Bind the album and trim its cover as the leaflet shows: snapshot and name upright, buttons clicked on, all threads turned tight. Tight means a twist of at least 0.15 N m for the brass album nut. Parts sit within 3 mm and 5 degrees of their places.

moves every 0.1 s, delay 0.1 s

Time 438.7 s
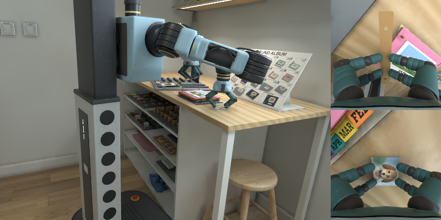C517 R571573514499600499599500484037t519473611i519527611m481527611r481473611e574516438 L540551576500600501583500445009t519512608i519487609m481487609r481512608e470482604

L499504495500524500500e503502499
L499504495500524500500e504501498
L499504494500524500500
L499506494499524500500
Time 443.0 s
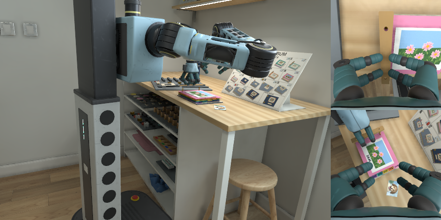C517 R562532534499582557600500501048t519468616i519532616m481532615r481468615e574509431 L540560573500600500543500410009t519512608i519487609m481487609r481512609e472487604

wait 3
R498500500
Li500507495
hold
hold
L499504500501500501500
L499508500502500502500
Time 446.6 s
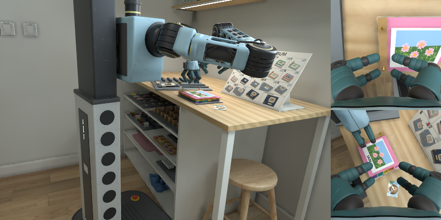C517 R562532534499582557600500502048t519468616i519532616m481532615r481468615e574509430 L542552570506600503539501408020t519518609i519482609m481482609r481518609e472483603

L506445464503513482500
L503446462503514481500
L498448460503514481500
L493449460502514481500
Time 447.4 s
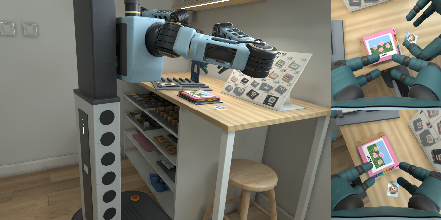C517 R562532534499582557600500502048t519468616i519532616m481532615r481468615e574509431 L540519545547588501509496400020t519518609i519482609m481482609r481518609e464468602

L472466465502514481500
L471470469502513482500
L474477475502511485500
L479483481502509489500
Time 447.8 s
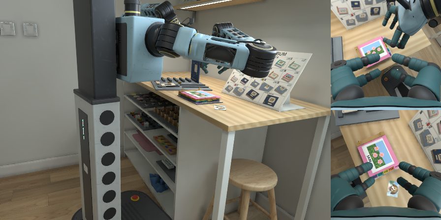C517 R562532534499582557600500502048t519468616i519532616m481532615r481468615e574509431 L533509536562578496496498400020t519518609i519482609m481482609r481518609e459465602

L486490488501506493500
hold
hold
hold
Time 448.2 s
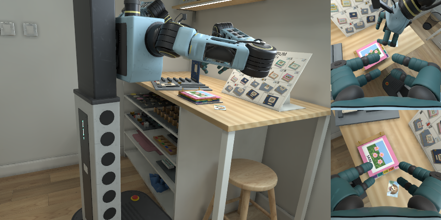C517 R562532534499582557600500502048t519468616i519532616m481532615r481468615e574509431 L529506532568573493489500401020t519518609i519482609m481482609r481518609e455464603

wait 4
L498500500
hold
hold
hold
Lm500500501r500500501
Lt500506507i500495507m500495507r500506507
Lt500519518i500480518m500480518r500520518
Lt500535521i500463521m500463521r500537521
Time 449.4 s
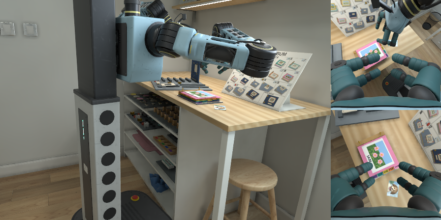C517 R562532534499582557600500502048t519468616i519532616m481532615r481468615e574509431 L529506532568573492489500401026t519521614i519479613m481479613r481521613e455464603

Lt500539513i500462515m500462515r500537515
Lt500526505i500470506m500470506r500530506
Lt500513500m500483500r500517500
Lt500505499
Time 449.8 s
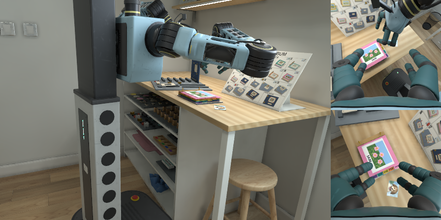C517 R562532534499582557600500502048t519468616i519532616m481532615r481468615e574509431 L529506532568573492489500401108t519562631i519439632m481438632r481561632e455464603

hold
Rm500501501 Lt500502500m500499500
Rt500495505i500505504m500505505r500495505
Rt500485513i500516512m500516513r500484513
Rt500474515i500527515m500526515r500473515
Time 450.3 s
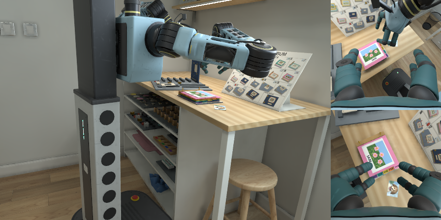C517 R562532534499582557600500502054t519465619i519535618m481535618r481465618e574509431 L529506532568573492489500401112t519567631i519434631m481434631r481566631e455464603

Rt500475510i500527511m500527511r500473511
Rt500485504i500516505m500517505r500484505
Rt500491499i500510500m500510500r500490500
Rt500496499
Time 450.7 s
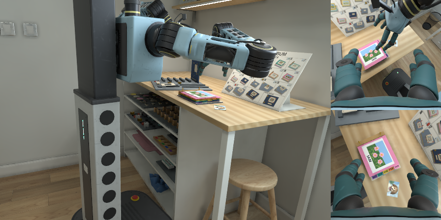C517 R562532534499582557600500502109t519437632i519562632m481562632r481438632e574509431 L529506532568573492489500401112t519567631i519434631m481434631r481566631e455464603

hold
Rt500505500i500494500m500494500r500506500
R499499500500501503500t500513500i500488500m500488500r500513500
R499499500499503506500t500512500i500488500m500488500
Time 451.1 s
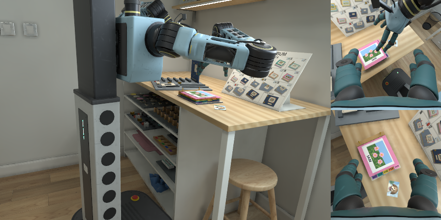C517 R562532534499582557600500502109t519438631i519562631m481562631r481438631e574509431 L529506532568573492489500401112t519567631i519434631m481434631r481566631e455464603

R499499500498506511500t500512500i500489500m500489500r500511500
R499499500497508514500t500512500i500489500m500489500r500512500
R500500499497509516500t500512500i500489500m500489500r500512500
R500500499497510517500t500512500i500489500m500489500r500511500
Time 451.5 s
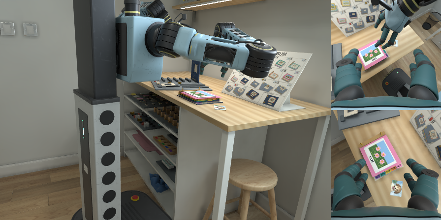C517 R561532534493583556599512495078t519454631i519548631m481548631r481453631e574510431 L529506532568573492489500401112t519567631i519434631m481434631r481566631e455464603

R500500499497509517500t500512500i500489500m500489500r500511500
R499500500497509516500t500512500i500489500m500489500r500512500
R499499500497508513500t500512500i500489500m500489500r500512500
R499499500498506511500t500512500i500488500m500488500r500512500
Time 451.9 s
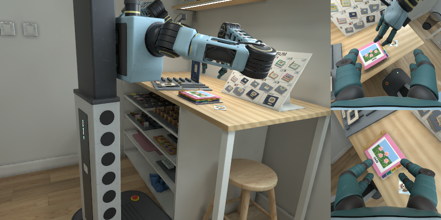C517 R562532534484582555595528486053t519467631i519537632m481537631r481464631e574510431 L529506532568573492489500401112t519567631i519434631m481434631r481566631e455464603

Rt500511500i500488500m500488500r500512500
Rt500505500i500487500m500488500r500511500
R499499500500501501500t500504500i500494500m500494500r500506500
Ri500498499m500498499r500502499
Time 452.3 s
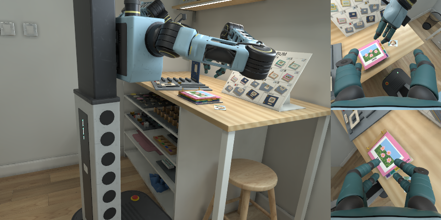C517 R561532534479581554591537480025t519480631i519522632m481522632r481479631e574511432 L529506532568573492489500401112t519567631i519434631m481434631r481566631e455464603

Rt500505499i500494498m500494498r500506498
Rt500501500i500497500m500498500r500502500
Rt500499500
Rm500500501r500499501 B502506497
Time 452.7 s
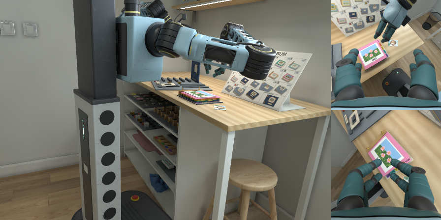C517 R561532534479581554591537480018t519484631i519518631m481518631r481483631e574511432 L529506532568573492489500401112t519567631i519434631m481434631r481566631e455464603

B505517493
B508530488
B511540484
B514549480
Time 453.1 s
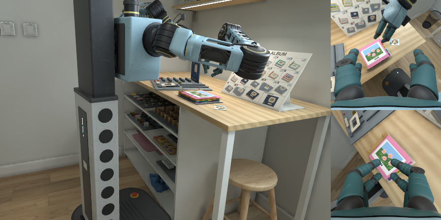C517 R560532540480581555590537477020t519482631i519518631m481518631r481482631e570511437 L527506538567573491486500401112t519567631i519434631m481434631r481566631e454464610

B516555478
R500500499 B517559476
B518560475
B517559476
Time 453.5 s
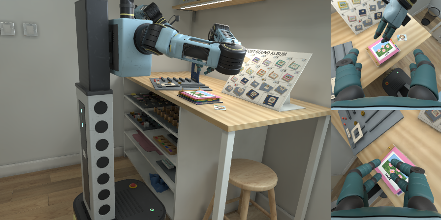C517 R554532557484581556588537471020t519482631i519518631m481518631r481482631e558511452 L521506558566573486479500402112t519567631i519434631m481434631r481566631e454464633

B516555478
B514549480
B512540483
B509530487
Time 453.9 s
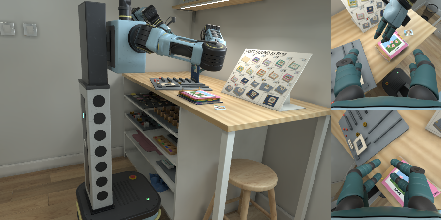C517 R550532576489582557586537465020t519482631i519518631m481518631r481482631e545511472 L517506579565573481473499404112t519567631i519434631m481434631r481566631e457464660

B505519492
L500499496
hold
hold
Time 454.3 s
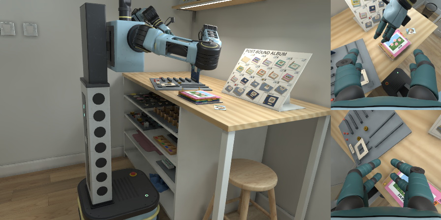C517 R550532579489581557586537464020t519482631i519518631m481518631r481482631e543511475 L517506582565573480471500404112t519567631i519434631m481434631r481566631e457464665

hold
hold
hold
hold
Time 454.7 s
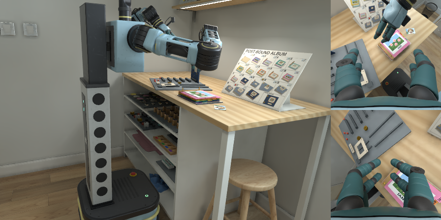C517 R550532579489581557586537464020t519482631i519518631m481518631r481482631e543511475 L517506582565573480471500404112t519567631i519434631m481434631r481566631e457464665

hold
hold
hold
hold
R500500504500502504500
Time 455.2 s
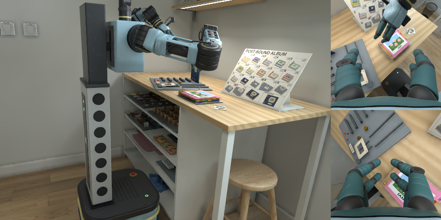C517 R550532578489581557586537464020t519482631i519518631m481518631r481482631e543511475 L517506582565573480471500404112t519567631i519434631m481434631r481566631e457464665

R501500508500505509500
R503500514500508514500
R505500518500510518500
R506500521500511520500
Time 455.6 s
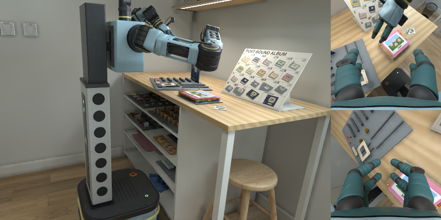C517 R551532582483580558577547458020t519482631i519518631m481518631r481482631e545512479 L517506582565573480471500404112t519567631i519434631m481434631r481566631e457464665

R506500521500512522500
R506500522500513523500
R506501522500513523500
R506501522500513522500
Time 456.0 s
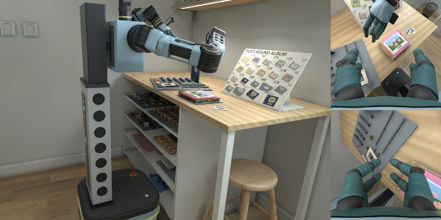C517 R553532588473575561560563450020t519482631i519518631m481518631r481482631e546514484 L517506582565573480471500404112t519567631i519434631m481434631r481566631e457464665

R505501522501513522500
R505501521501513522500
R506501521500513523500
R506500521500513523500
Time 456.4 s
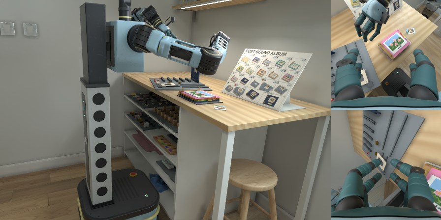C517 R555533596463565566531576443020t519482631i519518631m481518631r481482631e547517492 L517506582565573480471500404112t519567631i519434631m481434631r481566631e457464665

R506500522500513523500
R506501522500513522500
R505501522500513522500
R505501522501513522500
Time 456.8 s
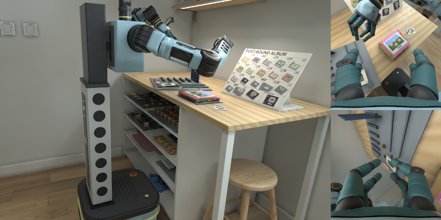C517 R557533603457556571506580440020t519482631i519518631m481518631r481482631e548519496 L517506582565573480471500404112t519567631i519434631m481434631r481566631e457464665

R505501521501513523500
R505501521500513523500
R505501521500513523500
R505501522500513522500
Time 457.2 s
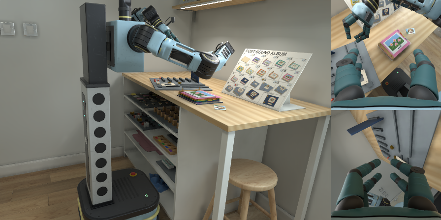C517 R559533611455543578474577442020t519482631i519518631m481518631r481482631e547523502 L517506582565573480471500404112t519567631i519434631m481434631r481566631e457464665

R505501522500513522500
R505501522500513522500
R505501521500513523500
R505501521500513523500
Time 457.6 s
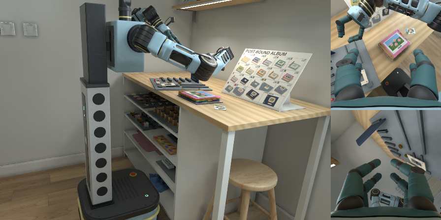C517 R561533617456533583451569447020t519482631i519518631m481518631r481482631e546525506 L517506582565573480471500404112t519567631i519434631m481434631r481566631e457464665

R505501521500513523500
R505501521500513523500
R504500521501513523500
R505500521501514522500
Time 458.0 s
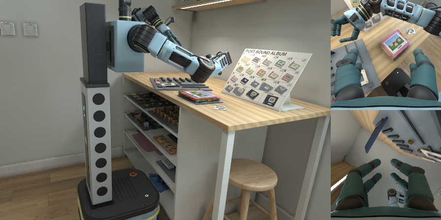C517 R563533624461523589428553455020t519482631i519518631m481518631r481482631e545528510 L517506582565573480471500404112t519567631i519434631m481434631r481566631e457464665

R504500521500514522500
R505501521500513523500
R504501522500513523500
R504501523500513523500
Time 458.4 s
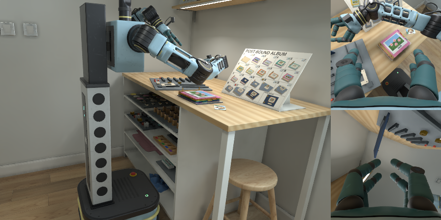C517 R566534632471512595410530468020t519482631i519518631m481518631r481482631e542531514 L517506582565573480471500404112t519567631i519434631m481434631r481566631e457464665

R504502524500513523500
R503506528500513522500
R501510532500511520500
R499514532500508514500
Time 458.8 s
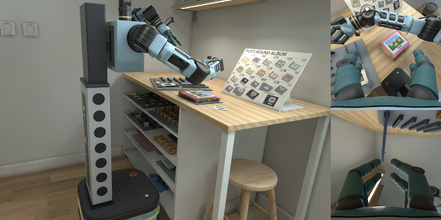C517 R567535640480507598402509480020t519482631i519518631m481518631r481482631e541532518 L517506582565573480471500404112t519567631i519434631m481434631r481566631e457464665

R497515529
R497512520
hold
R498502504
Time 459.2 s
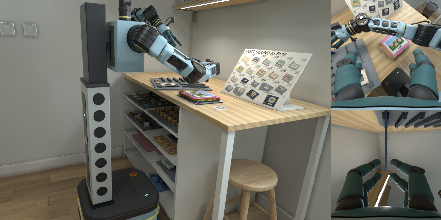C517 R567539649485505599401500485020t519482631i519518631m481518631r481482631e537534527 L517506582565573480471500404112t519567631i519434631m481434631r481566631e457464665

hold
hold
hold
R498501507
R497502516500501500500
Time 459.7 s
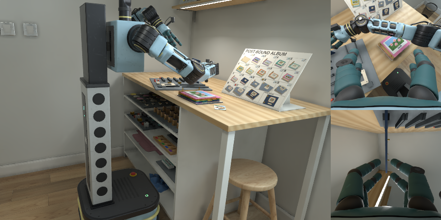C517 R567539649485505599401500485020t519482631i519518631m481518631r481482631e537533529 L517506582565573480471500404112t519567631i519434631m481434631r481566631e457464665

R495503523
R495503527
R495503527
R495503524500501499500
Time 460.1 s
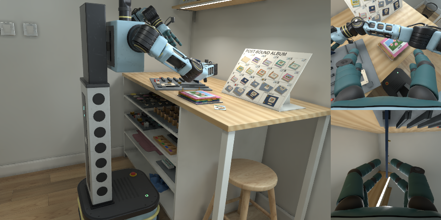C517 R566540656486505599401500486020t519482631i519518631m481518631r481482631e534532536 L517506582565573480471500404112t519567631i519434631m481434631r481566631e457464665

R496502516
hold
R498500502
hold
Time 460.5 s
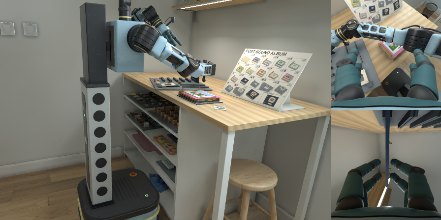C517 R565541662486505599401500486020t519482631i519518631m481518631r481482631e531528544 L517506582565573480471500404112t519567631i519434631m481434631r481566631e457464665

hold
hold
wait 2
R499499497
hold
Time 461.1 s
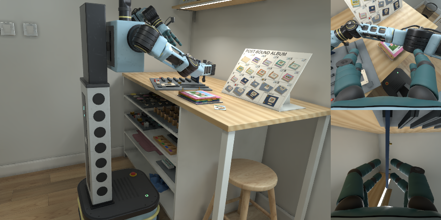C517 R565541662486505599401501486020t519482631i519518631m481518631r481482631e531528544 L517506582565573480471500404112t519567631i519434631m481434631r481566631e457464665

hold
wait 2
Rt500505500i500494500m500494500r500505500
hold
Rt500505500i500494500m500494500r500506500
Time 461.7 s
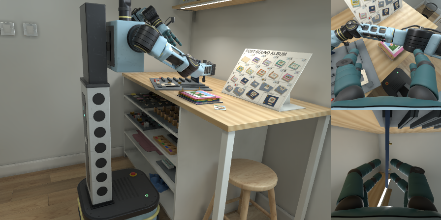C517 R565542662486505599401501486018t519483631i519517631m481517631r481483631e531528544 L517506582565573480471500404112t519567631i519434631m481434631r481566631e457464665

Rt500505500i500494500m500494500r500506500
Rt500505500i500494500m500494500r500506500
Rt500505500i500494500m500494500r500506500
Rt500505500i500499499m500499499r500501499
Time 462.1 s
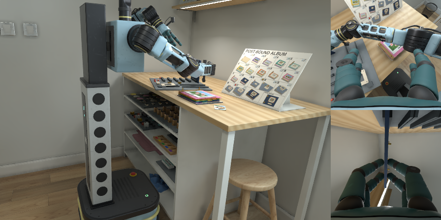C517 R565542662486505599401500486004t519490631i519510632m481510632r481489632e531528544 L517506582565573480471500404112t519567631i519434631m481434631r481566631e457464665

Rt500506497i500488495m500490495r500511495
Rt500516491i500472483m500473484r500527484
Rt500525483i500460469m500461470r500538471
Rt500526482i500459466m500460467r500540468
Rm500461468
Ri500460467
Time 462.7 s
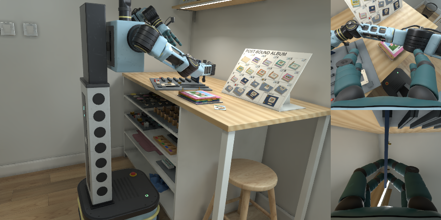C517 R565542662486505599401500486000t519493630i519508631m481507631r481492631e531528544 L517506582565573480471500404112t519567631i519434631m481434631r481566631e457464665

hold
R499494498
R499487497
R500478496
R500470495
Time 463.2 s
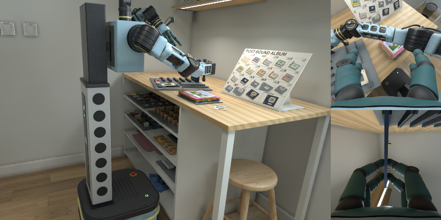C517 R565539662486505599401500486000t519493630i519508631m481507631r481492631e532528542 L517506582565573480471500404112t519567631i519434631m481434631r481566631e457464665

R499467495
R499468495
R499476495
R499484496
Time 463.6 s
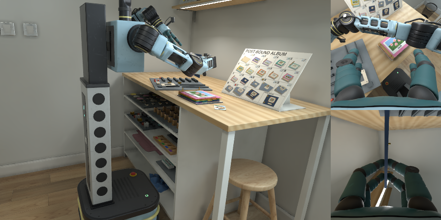C517 R565529661487506599401500487000t519493630i519508631m481507631r481492631e536525539 L517506582565573480471500404112t519567631i519434631m481434631r481566631e457464665

hold
hold
hold
hold
R500500487499499504500
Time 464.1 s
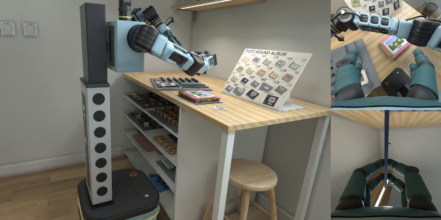C517 R565528660486506599401500486000t519493630i519508631m481507631r481492631e537525538 L517506582565573480471500404112t519567631i519434631m481434631r481566631e457464665

R500502474498499509500
R502504457495498514500
R502506444494498519500
R502507436493497522500
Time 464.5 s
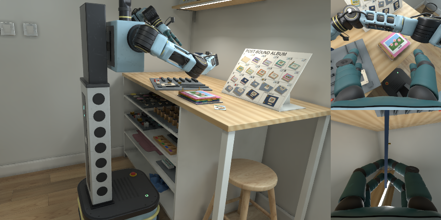C517 R566529650485508598402487486000t519493630i519508631m481507631r481492631e542527526 L517506582565573480471500404112t519567631i519434631m481434631r481566631e457464665

R502508432492497523500
R502509431492496523500
R502509431492496524500
R502509431492496524500
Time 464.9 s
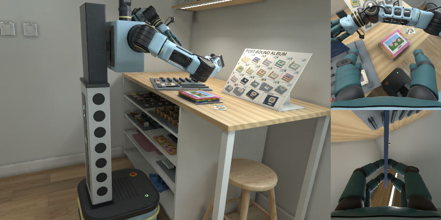C517 R567532628480512597409462486000t519493630i519508631m481507631r481492631e545527506 L517506582565573480471500404112t519567631i519434631m481434631r481566631e457464665

R502508431492496524500
R502508432492496523500t500525484m500461467
R502509432492496524500
R503508432492496524500
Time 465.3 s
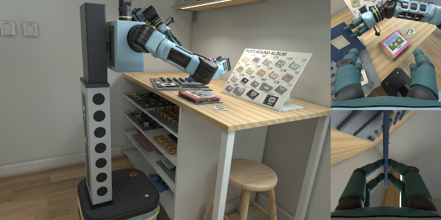C517 R567535607473515595422438488000t519493630i519508631m481507631r481492631e543526488 L517506582565573480471500404112t519567631i519434631m481434631r481566631e457464665

R503508431492496524500
R503508432492496524500
R503508432492496524500
R502508432492496524500
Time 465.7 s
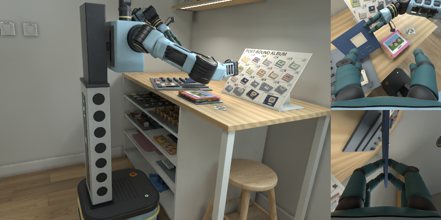C517 R568538588467515593439421492000t519493630i519508631m481507631r481492631e540524477 L517506582565573480471500404112t519567631i519434631m481434631r481566631e457464665

R502508432492496524500
R502509432492496523500
R503509432492496523500
R503509432492496524500
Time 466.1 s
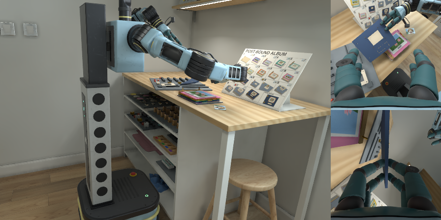C517 R569541566460515591462408498000t519493630i519508631m481507631r481492630e535520466 L517506582565573480471500404112t519567631i519434631m481434631r481566631e457464665

R503509433492496524500
R502513437492497522500
R502517444493497519500
R500523461495498514500
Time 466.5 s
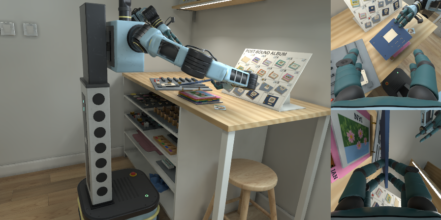C517 R570546543454511588488401507000t519493630i519508631m481507631r481492630e531516460 L517506582565573480471500404112t519567631i519434631m481434631r481566631e457464665

R500525478t500524485
R499519492
hold
hold
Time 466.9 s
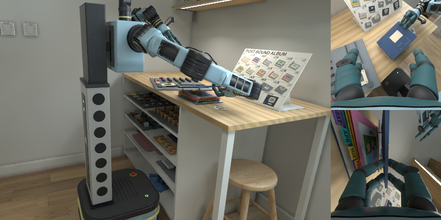C517 R570552537452510587495400509000t519493630i519508631m481507631r481492630e531519461 L517506582565573480471500404112t519567631i519434631m481434631r481566631e457464665

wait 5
R499499501
hold
hold
hold
R498499501
hold
hold
